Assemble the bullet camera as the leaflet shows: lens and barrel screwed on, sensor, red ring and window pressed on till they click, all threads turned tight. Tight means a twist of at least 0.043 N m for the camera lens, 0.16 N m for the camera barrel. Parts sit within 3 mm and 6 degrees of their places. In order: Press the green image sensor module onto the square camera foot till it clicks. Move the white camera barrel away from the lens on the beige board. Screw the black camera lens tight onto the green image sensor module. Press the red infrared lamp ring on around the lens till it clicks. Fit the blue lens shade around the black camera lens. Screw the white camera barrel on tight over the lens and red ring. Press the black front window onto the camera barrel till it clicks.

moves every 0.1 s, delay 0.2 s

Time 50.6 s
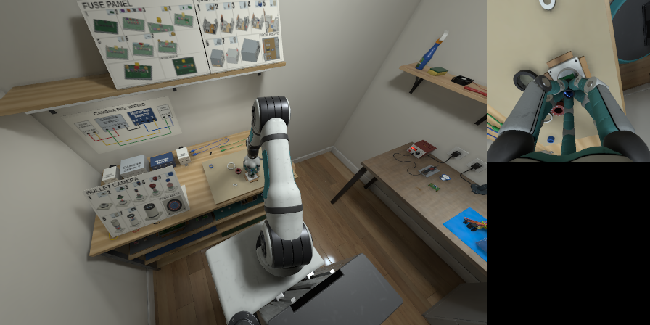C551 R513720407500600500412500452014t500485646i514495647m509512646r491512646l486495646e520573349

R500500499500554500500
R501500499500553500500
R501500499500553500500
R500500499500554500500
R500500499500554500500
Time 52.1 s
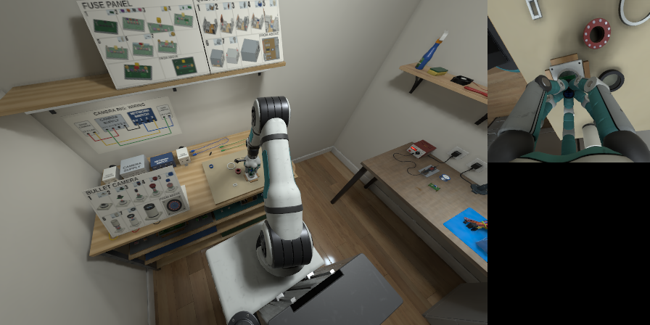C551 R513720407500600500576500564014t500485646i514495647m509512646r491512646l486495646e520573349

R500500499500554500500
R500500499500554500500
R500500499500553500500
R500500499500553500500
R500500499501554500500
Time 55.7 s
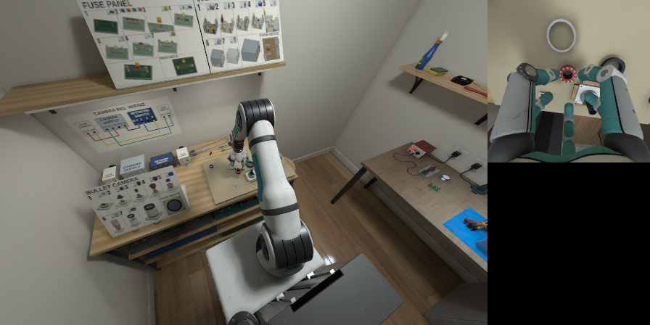C551 R491714414500600500595500467059t500462646i535489646m522530646r479530646l464488647e509575348

hold
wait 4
R501510499
R500521499
R500529499
R500529500
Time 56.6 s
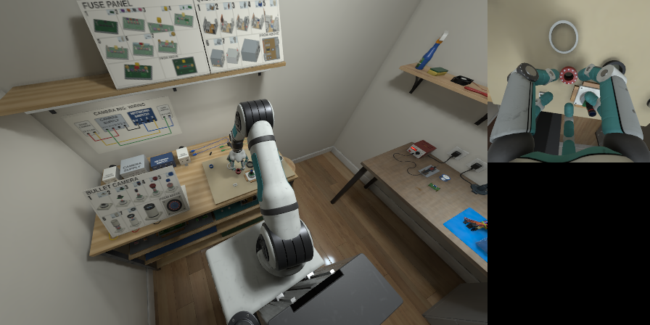C551 R490716414500600500595500469059t500462646i535489646m522530646r479530646l464488647e508577349

R501524500
R501516499
R501507499
hold
hold
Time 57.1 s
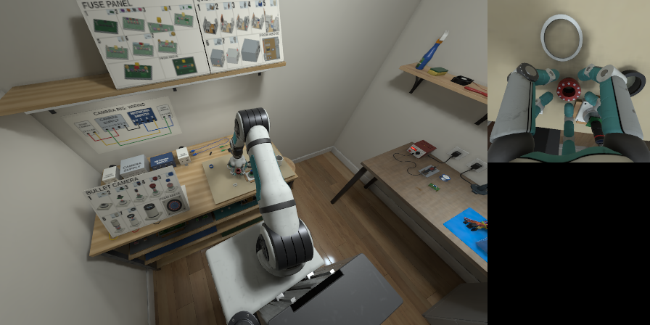C551 R490729414500600500595500469059t500462646i535489646m522530646r479530646l464488647e507586354

hold
Ri499500500m499499500r500499500l502500500
Rt500504500i496501500m497497500r502497500l505501500
hold
Ri496501500m497497500r502497500l505502500
Rt500504500i496501500m497497500r502497500l505502500
Ri496501500m498496500r502497500l505502500
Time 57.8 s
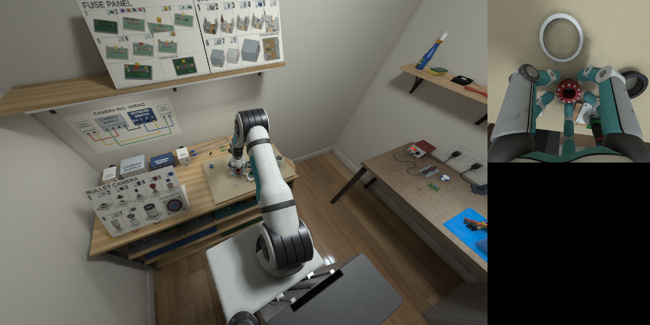C551 R490730414500600500595500469053t500465646i533489646m520528646r480528646l468489647e507587354

Rt500504500i496502500m498496500r502497500l505502500
Rt500504500i496502500m498496500r502497500l505502500
Ri496502500m497497500r502497500l505502500
Rt500504501i495501500m497497500r502497501l502501500
Rt500504501i500499500m500501500r502497501l500500499
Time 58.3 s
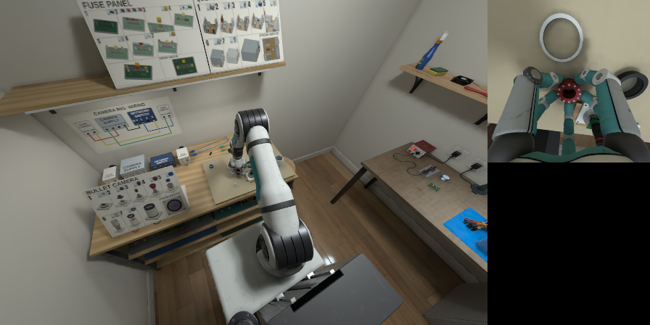C551 R490730414500600500595500469042t500471646i527491647m517523646r483524646l475492647e507587354

Rt500504500r499500500l500500499
Rt500503498i494502497m496495497r503496497l508502497
Rt500507496i486505494m492489495r507490494l514504494
R501498499t500508496i485505494m491487494r509488494l515505494
R501486500t500508496
R501473500500499500500
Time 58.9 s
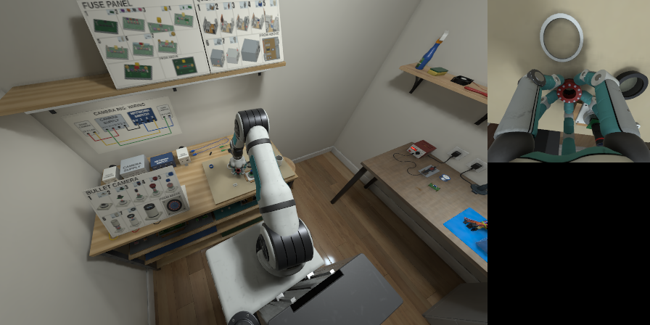C551 R490730414500600500595500469037t500474646i526492646m516522646r484522646l476492646e507587354

R501463500500492500500i485505493l514505493
R501460498500485500500t500509496r508489494l515505493
R504464498500482500500i484505492m490488493r509488493l516505492
R509473496500482500500t500511495i482506491m489486492r510487492l517506491
R520482494500481500500t500512494i481506490m488485491r511486491l519506490
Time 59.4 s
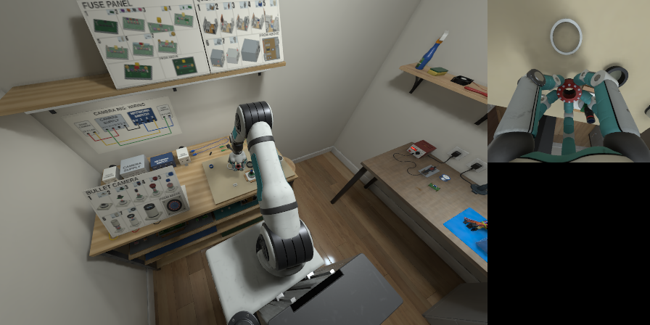C551 R490716414500600500598500479036t500474646i525492647m516521646r484521646l476492647e508577349

R530488490500481500500
R538495487499481500500
R540500486499482500500i481506491
R534502488500485500500
R525501491500488500500
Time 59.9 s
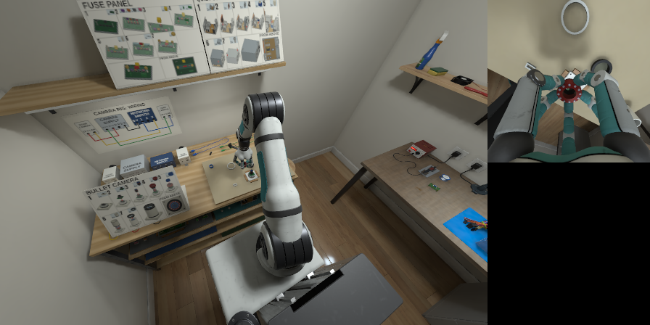C551 R504708410500600500598500517036t500475646i525492646m516521646r484521646l477492646e517567344

R513500495500493500500
hold
hold
hold
hold
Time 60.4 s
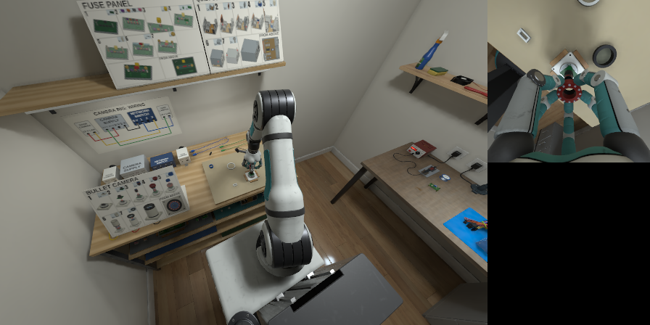C551 R513708407499600500595500532036t500475646i525492646m516521646r484521646l477492646e520566344

hold
R501505499t500516492i475508486m484480486r515481487l524508486
R501512498t500517491i473508485m483478485r516479486l526509485
R501513498
R501511499
R501509499
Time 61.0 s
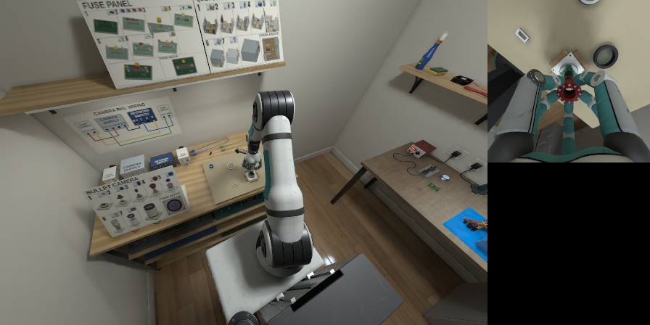C551 R513711407500600500595500531035t500475646i525492646m516521646r485521646l477493646e520567345

R500509499
R500508499
R500507499
R501506499
R501506499
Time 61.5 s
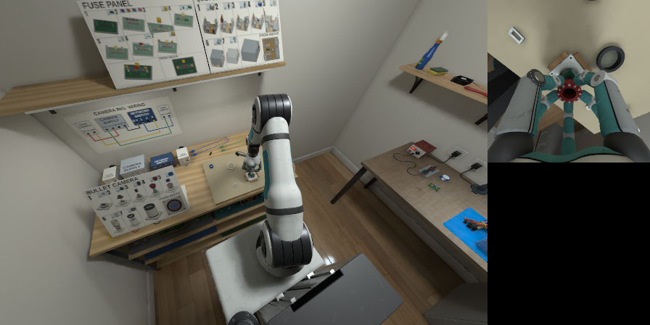C551 R513717407500600500595500531035t500475646i525492646m516521646r485521646l477493646e520571348

R501506499
R500506499
R500506499
R500506499
R501506499
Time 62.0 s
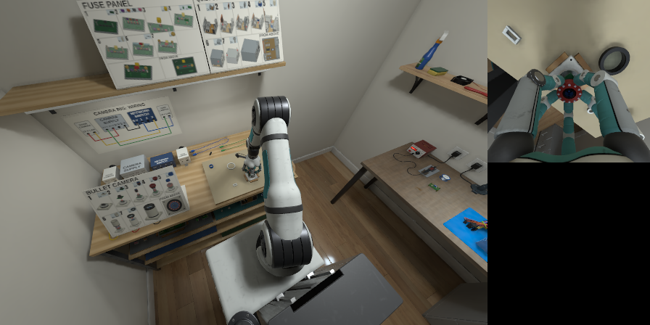C551 R513720407500600500595500531035t500475646i525492646m516521646r485521646l477493646e520573349

R501508499
R500510499
R500512499l526509484
hold
hold
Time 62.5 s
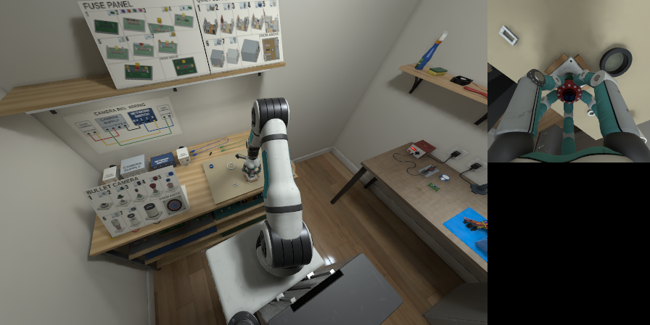C551 R513722408500600500595500531035t500475645i525492646m515521646r484521646l477493646e520575351

R501507499
R501502499
R501499499
R501497499
R501495499
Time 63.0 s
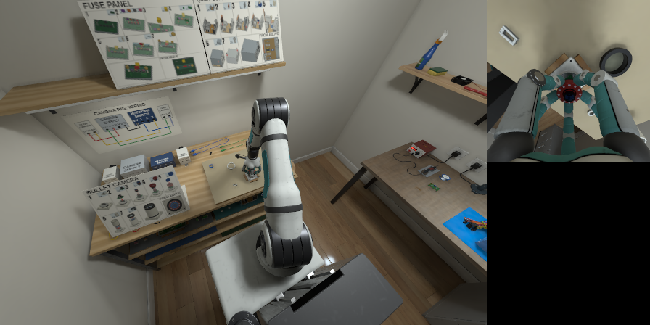C551 R513722407500600500595500531035t500475645i525492646m516521646r485520646l477493646e520575351

R501495499
R500496498
hold
R500498499
hold
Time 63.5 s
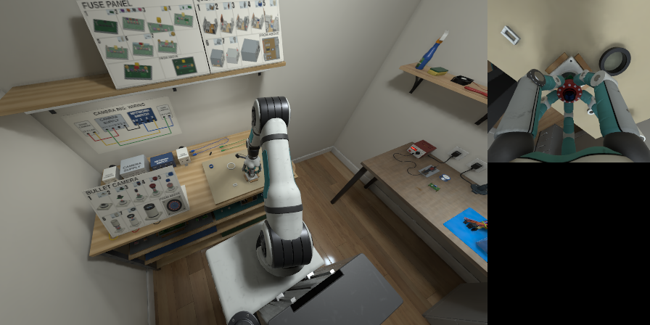C551 R513721407500600500595500531035t500475645i525492646m516521646r485521646l477493646e520574349

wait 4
R501501499t500509496i486505493m491488493r508489494l514504493
R501503499t500499500i499500500m500499500r500499500l501500500
Ri501500500m500501500r500501500l499500500
Rm500501500r500501500
R500499499t500500499r500500499l500500499
R500497499500499500500i500500499m500501499r500500499l500500499
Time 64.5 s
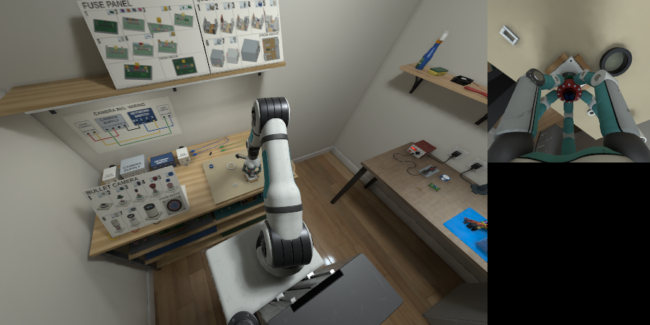C551 R513722407500600500595500531039t500473646i527491647m517523647r484522646l475492647e520574350

R500486499500492500500t500498500i502499500m501502500r499501500l498500500
R499475500500485500500t500498500r499501500l498500500
R493473501500482500500t500499500i501500500m501501500r499501500l499500500
R485479503500481500500t500499500i501500500l498499500
R473488507500481500500t500499501l498499500
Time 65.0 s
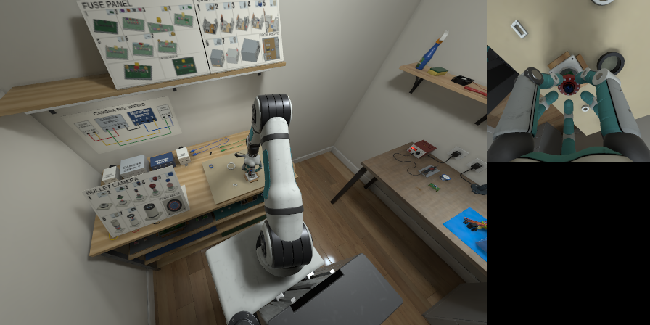C551 R511714407500600500588500548043t500471646i529491647m518524647r483524646l473492646e519569346

R462495511500481500500r500501500
R453500513500481500500t500499501
R449503514500481500500
R448504515500481500500t500499500
R449506514500482500500
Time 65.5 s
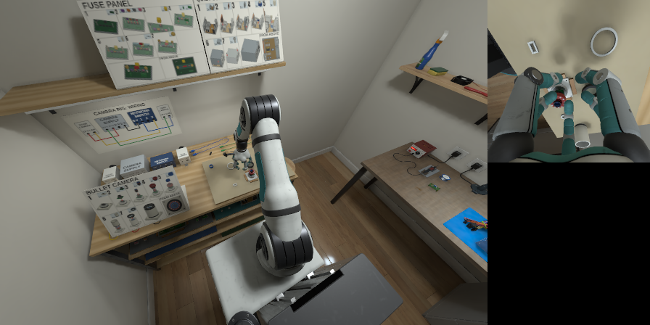C551 R494711412500600500568500573045t500470647i529491647m518525647r482524646l471491646e512571346

R449506514500482501500
R449506514500481501500
R449506515501481501500
R449506514501481501500
R452505513500481500500
